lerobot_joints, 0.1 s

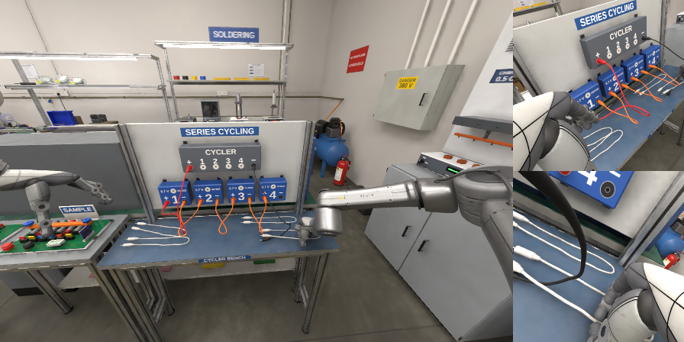R joints 83 63 -100 101 -129 44 -90, 649 -233 763, 2 14 -99, 99 -14 1, 0, tips 18 41 122, 19 59 123, 7 47 80, -11 43 71. L joints 33 109 -19 118 125 -53 13, 512 401 1059, -12 -32 -94, -94 34 1, 104, tips 9 10 133, 25 -112 135, 6 -113 135, -11 -113 131. Torso joints 609. Base. Camera 145 -6 1339, 90 -7 -44, -8 -100 0
{"right_j1.pos": 83.5, "right_j2.pos": 63.2, "right_j3.pos": -100.2, "right_j4.pos": 100.6, "right_j5.pos": -129.3, "right_j6.pos": 44.0, "right_j7.pos": -90.3, "right_grip.pos": 0, "right_thumb_x.pos": 18.0, "right_thumb_y.pos": 40.7, "right_thumb_z.pos": 122.3, "right_index_x.pos": 19.3, "right_index_y.pos": 59.5, "right_index_z.pos": 123.4, "right_middle_x.pos": 7.2, "right_middle_y.pos": 47.1, "right_middle_z.pos": 79.8, "right_ring_x.pos": -10.8, "right_ring_y.pos": 43.4, "right_ring_z.pos": 71.0, "left_j1.pos": 32.8, "left_j2.pos": 109.4, "left_j3.pos": -19.1, "left_j4.pos": 117.9, "left_j5.pos": 125.3, "left_j6.pos": -53.3, "left_j7.pos": 12.8, "left_grip.pos": 100, "left_thumb_x.pos": 8.8, "left_thumb_y.pos": 10.0, "left_thumb_z.pos": 133.1, "left_index_x.pos": 24.9, "left_index_y.pos": -112.4, "left_index_z.pos": 134.9, "left_middle_x.pos": 6.5, "left_middle_y.pos": -112.6, "left_middle_z.pos": 135.3, "left_ring_x.pos": -11.3, "left_ring_y.pos": -113.3, "left_ring_z.pos": 131.3, "t1.pos": 609.0, "forward.pos": 0.0, "left.pos": 0.0, "turn_left.pos": 0.0}

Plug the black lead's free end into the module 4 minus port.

{"right_j1.pos": 83.3, "right_j2.pos": 63.0, "right_j3.pos": -100.3, "right_j4.pos": 100.4, "right_j5.pos": -129.4, "right_j6.pos": 43.9, "right_j7.pos": -90.3, "right_grip.pos": 0, "right_thumb_x.pos": 19.0, "right_thumb_y.pos": 45.7, "right_thumb_z.pos": 122.3, "right_index_x.pos": 20.3, "right_index_y.pos": 55.4, "right_index_z.pos": 123.4, "right_middle_x.pos": 7.2, "right_middle_y.pos": 47.1, "right_middle_z.pos": 80.0, "right_ring_x.pos": -11.3, "right_ring_y.pos": 43.7, "right_ring_z.pos": 70.5, "left_j1.pos": 32.9, "left_j2.pos": 109.2, "left_j3.pos": -19.1, "left_j4.pos": 117.9, "left_j5.pos": 125.2, "left_j6.pos": -53.4, "left_j7.pos": 12.9, "left_grip.pos": 100, "left_thumb_x.pos": 8.8, "left_thumb_y.pos": 10.0, "left_thumb_z.pos": 133.1, "left_index_x.pos": 24.9, "left_index_y.pos": -112.4, "left_index_z.pos": 134.9, "left_middle_x.pos": 6.5, "left_middle_y.pos": -112.6, "left_middle_z.pos": 135.3, "left_ring_x.pos": -11.3, "left_ring_y.pos": -113.3, "left_ring_z.pos": 131.3, "t1.pos": 608.8, "forward.pos": 0.1, "left.pos": 0.0, "turn_left.pos": 0.0}
